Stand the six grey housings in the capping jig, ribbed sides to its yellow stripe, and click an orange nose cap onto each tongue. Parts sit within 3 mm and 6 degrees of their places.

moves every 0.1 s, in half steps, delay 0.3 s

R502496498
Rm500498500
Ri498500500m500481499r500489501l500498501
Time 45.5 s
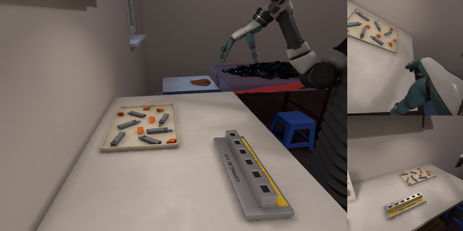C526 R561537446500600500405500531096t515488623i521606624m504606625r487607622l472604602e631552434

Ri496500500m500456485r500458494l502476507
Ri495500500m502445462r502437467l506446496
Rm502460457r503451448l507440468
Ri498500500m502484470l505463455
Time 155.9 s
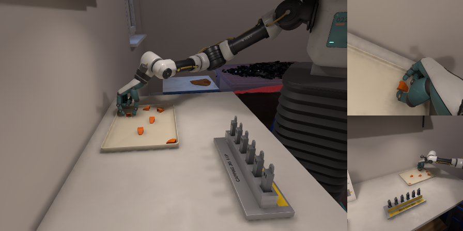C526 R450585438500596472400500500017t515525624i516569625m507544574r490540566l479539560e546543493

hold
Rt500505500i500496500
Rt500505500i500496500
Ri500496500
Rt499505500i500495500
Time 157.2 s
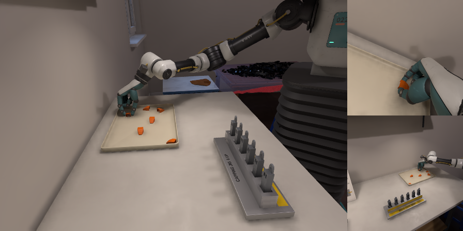C526 R451585438500596472400500500005t515533624i519562625m507544571r490540563l479539557e546543493

R494462498492540494500
R488480496492560488500t501514495m500500497r500501498l500501498
R486500492493572484500t500516495i502485495m500500497
R493508482495580482500
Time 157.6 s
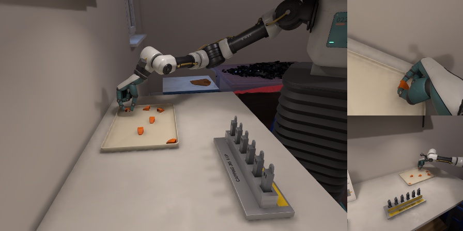C526 R450579438499596471400500506006t516532624i515563625m507544567r490540559l479540553e545541494

R507506474499582480500t501519494i503481493m500501498r499501499l500501499
R523502467505580478500t502522492i504478491
R535498467509580482500t503525490i505475489r500501499
R541498473516580491500t503528488i505472487r500502499
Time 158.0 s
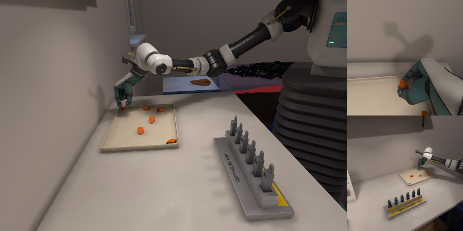C526 R447578437494595468415512551006t516532624i515563625m507544564r490541557l479541552e544547475

R543500481520580501500t503531486i506470486
R538504489520570511500
R532506495519556515500
R522504499515536516500t502527488i505473487
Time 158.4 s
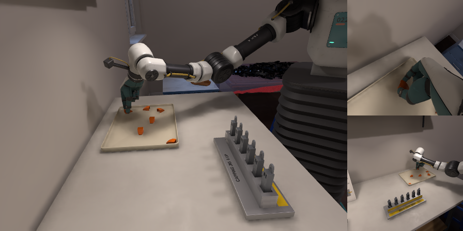C526 R452578431489597478458516589006t516533624i515562625m507545563r490542556l478542551e543544448

R516500499510522512500t501519493i503480492m500500499r500501499
Rt500513496i502486496
R506496500502504502500
R502496502
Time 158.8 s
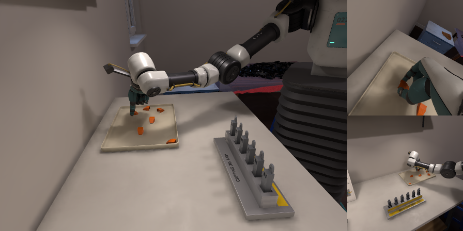C526 R457580430475597497496502600005t516533624i516562625m507545563r490543556l478542551e545542437

Rm500500501
hold
R504498500
R504506500500498500500
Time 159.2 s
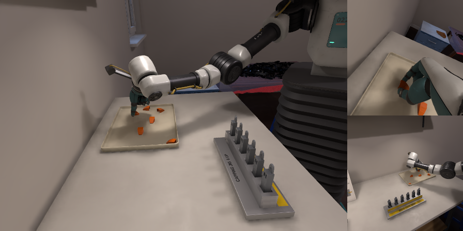C526 R458580430472596501501499600006t515532624i515563625m507545562r490544555l478542551e546542435

R504514500
R504520500500496500500
R504518500
R504514502
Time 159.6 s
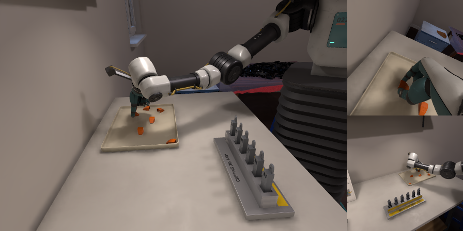C526 R458581430472596501500499600006t515532624i515563625m507545563r490544555l478542551e546542435

R504504502
hold
Ri502486495r500499500
Rt502516495i503484494
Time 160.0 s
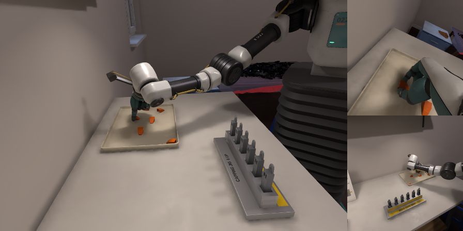C526 R458585430472596500498499600006t515532624i515563625m507545563r490544555l478542551e547543435

Rt502519494i504481493
R504498500t501516495i502485495
Rt500505499i500495499
Rt500499500i499501500
Rt500496500i500503500
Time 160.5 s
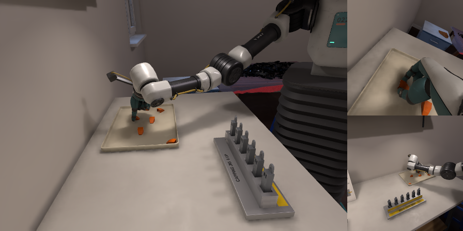C526 R458585430472596500498500600006t516532624i517562625m507545563r490543556l478542551e547543435

Ri500503500
hold
hold
Rt500497501
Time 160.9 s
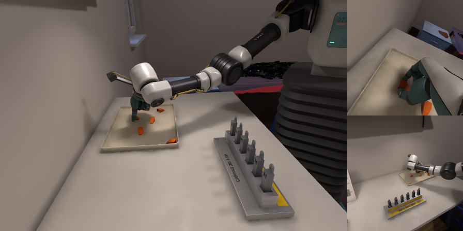C526 R458585430472596500499499600009t516531624i515565625m507545563r490543556l478542551e547543435

hold
Ri499501500
Rt499497500
Rt499496500
R504496500t499492500i500504500m500499504r500500503l500499503
R504490500t499491501i501505500m500497505r500499504
R504480502t499492500i500504500m500498507r500498507l500498506
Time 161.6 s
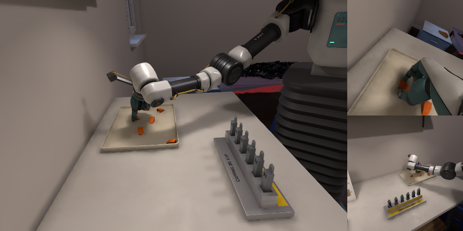C526 R458585430472596500498499600012t516529624i515567625m507545563r490543556l478542551e547543435

R504466502t500498500i500501500m499500506
R504452504498496496500t500502500i500499500m499501506r500501503l500500503
R504442508496486490500t500504500r500500502l501500502
R502446514493468480500r500500502
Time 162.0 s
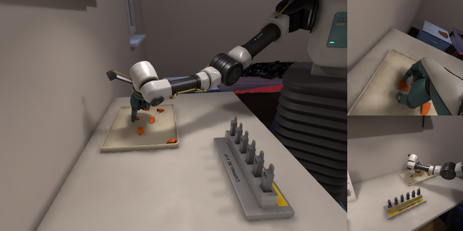C526 R458583430472596500498499600022t515520624i515571625m507542569r490541562l478540556e547543435

R501466516491446470500
R499480516491432466500r500499501l500500501
R498494512491426470500r500499501
R496498506493420474500
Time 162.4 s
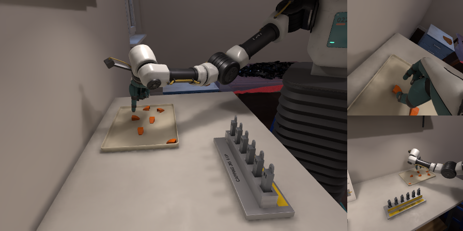C526 R459574431483598493483504598019t515523624i515571625m506543574r490541565l479539558e545543439

R496502502493420480500
R496502502493418484500
R498504500496418490500
R498504498496418496500
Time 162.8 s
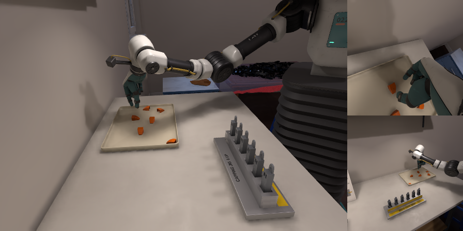C526 R458573433510599486437517575018t515523624i515571625m506543574r490540566l479539559e542544450

R498504496496418500500
R496502496496418504500
R496504496498418508500
R498504496498418512500
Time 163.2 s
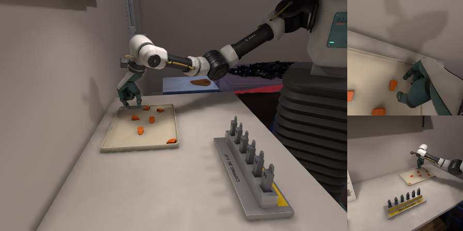C526 R458575433522597492409524534018t515523624i515571625m506543574r490540566l479539559e541545461

R498502496499418516500
R500498496499420520500
R502498498501422524500
R504498498501422528500
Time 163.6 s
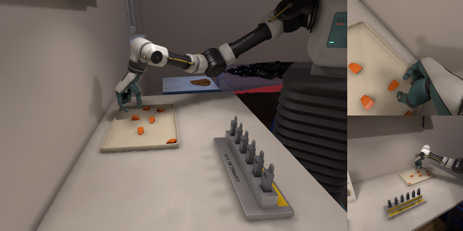C526 R456577432518598504406518471018t515523624i515571625m506543574r490540566l479539559e541544471

R506498500503424530500
R510496500505424532500
R516494499507424534500
R518494497507432532500
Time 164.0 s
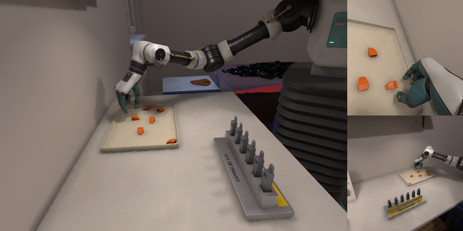C526 R455577432496599509434504425018t515523624i515571625m506543574r490540566l479539559e542542482

R520496497507440530500
R518498497505454524500
R514496498503470516500
R508496500502484508500
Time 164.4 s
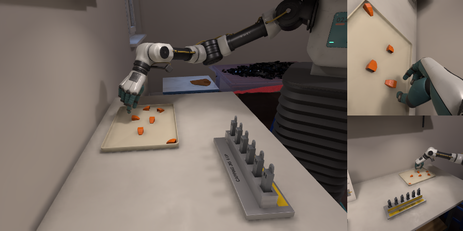C526 R457577431469595505479499402018t515523624i515571625m506543574r490540566l479539559e542537493

hold
R504496500
hold
hold
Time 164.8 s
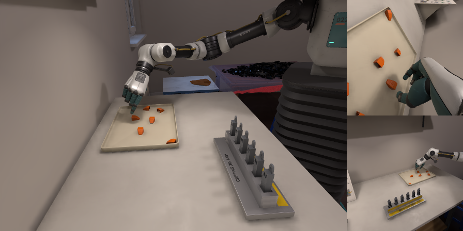C526 R458577430459591501499500400018t515523624i515571625m506543574r490540566l479539559e543533498

R504502502
R504510500
R504520500500498500500
R504526498
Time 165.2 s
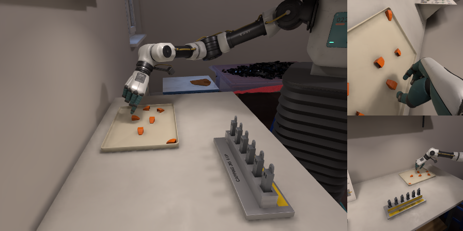C526 R458577430459591501499500400018t515523624i515571625m506543574r490540566l479539559e543533498

R504526500
R504522500
R504514500
R504506500
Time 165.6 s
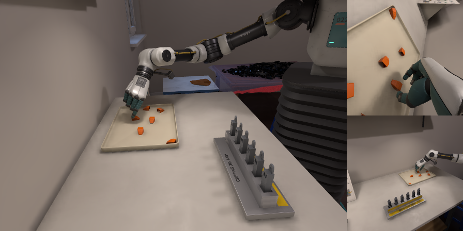C526 R459582430460591500499500400018t515523624i515571625m506543574r490540566l479539559e544536497

hold
hold
Rt500504500i499495500
hold
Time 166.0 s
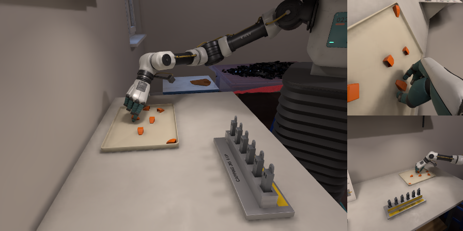C526 R459585430459591500499500400018t515523624i515571625m506543574r490540566l479539559e544538496

Rt500504500i500495500
R502496500t500504500i500494500
Rt500504500i501494500
Rt500504500i501494500
Rt500501500i500497499
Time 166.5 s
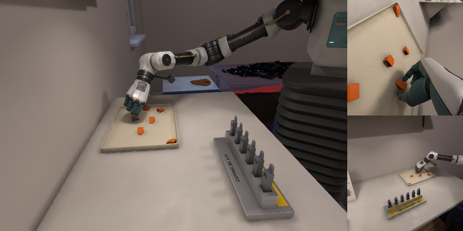C526 R459585430459591500499500400012t515528624i515566626m506543574r490540566l479539559e544538496

R504498502t501512496i502486495m500500499r500500499l500500499
Rt503525490i505475489m500500497r500500497l500500497
Rl501500497
R502494500t502516495i503484495m500500497r500500497
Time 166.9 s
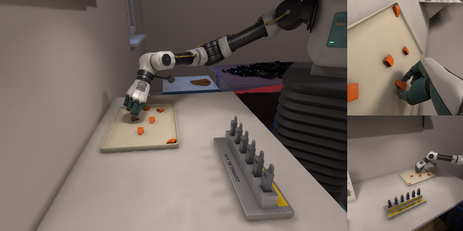C526 R459585430459591500499500400008t515529625i515562626m506543574r490540566l479539559e544538495

R502488500t501513496i502486495m500500497r500500497l501501498
R502474500m500500497l501501498
R504460502m500500497r500500497l500500498
R504450502t502514496m500500497l500500498
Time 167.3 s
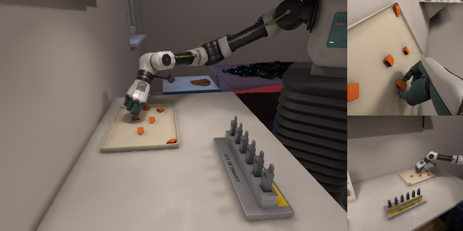C526 R459585430460591500499500400006t515531624i516561625m506544571r490540562l479539556e544538496

R506444500m500500497r500501497l500500498
R506450500
R504466500m500500497l500501498
R504482502500500498500r499501499
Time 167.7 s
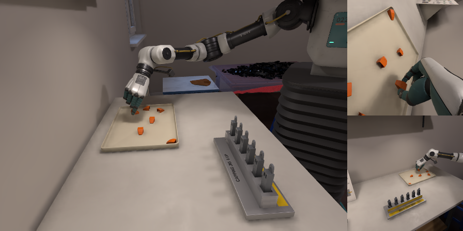C526 R459578430459591500499500400007t515530624i515561625m506544567r491540559l479540553e543534498

hold
Rm500501499r499501499l500501499
hold
hold
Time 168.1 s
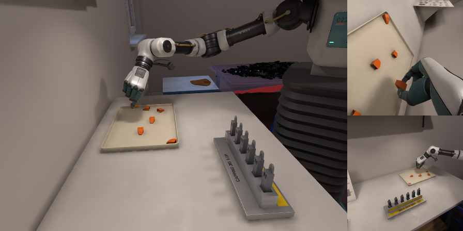C526 R459572430460592500499500400007t515530624i515561625m506544564r490541557l479541551e542530499

R504488500
R504474500498500502500e502488496
R502456500e504476492
R502442502e504468488
R506446502e504470486
R504450502e504470486
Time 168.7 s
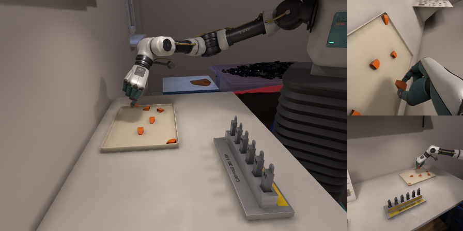C526 R459570430460592500499500400007t515530624i515561625m506545563r490542556l478542551e542529500

R504462500e505476484
R502480500e503486484
hold
hold
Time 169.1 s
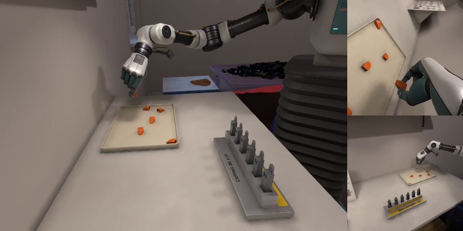C526 R459559430460591499499499400007t515530624i515561625m506545563r490542556l478542551e543521498

R504496500500500500500
hold
hold
B501501500
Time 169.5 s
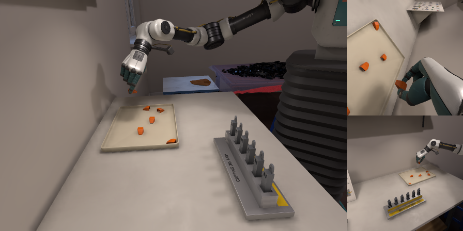C526 R459558430460592500499499400007t515530624i515561625m506545563r490542556l478542551e544520496

B507505500
B517512500
B528520500
B537526501
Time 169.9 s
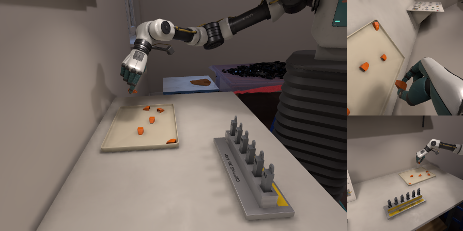C526 R459557430460592499499499400007t515530624i515561625m506545563r490542556l478542551e544519496

B541530501
B543532501
B541530501
B536525501
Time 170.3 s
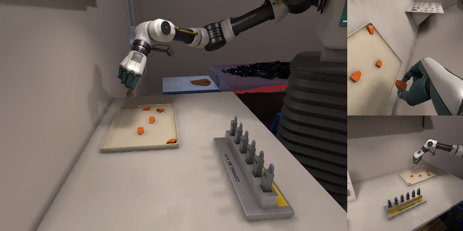C526 R459557418460591499500499400007t515530624i515561625m506545563r490542556l478542551e544520483

R500496506500500500500 B526519500
B516512500
R504494508
hold
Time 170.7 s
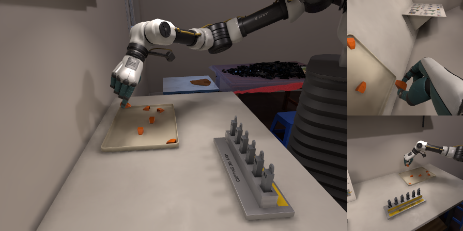C526 R459557394460592500500500400007t515530624i515561625m506545563r490542556l478542551e544519462

hold
hold
hold
hold
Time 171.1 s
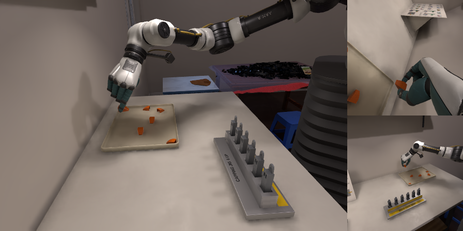C526 R459557391460592500500500400007t515530624i515561625m506545563r490542556l478542551e544519458

hold
hold
hold
hold
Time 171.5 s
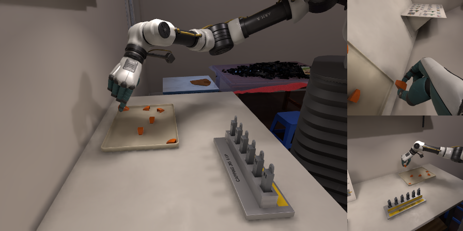C526 R459557390460592500500500400007t515530624i515561625m506545563r490542556l478542551e544519457

R512496492498500494500
R523498477494502488500
R541498457489502474500
R556498440485502462500
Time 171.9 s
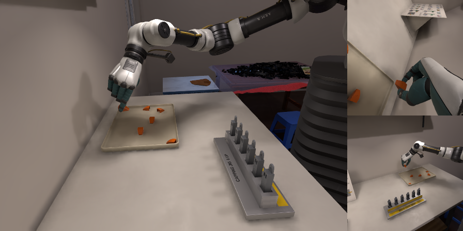C526 R459557391460592500500499400007t515530624i515561625m506545563r490542556l478542551e544519457

R576498422482502451500
R589498407482502443500
R597494401482500439500
R599492401484496438500
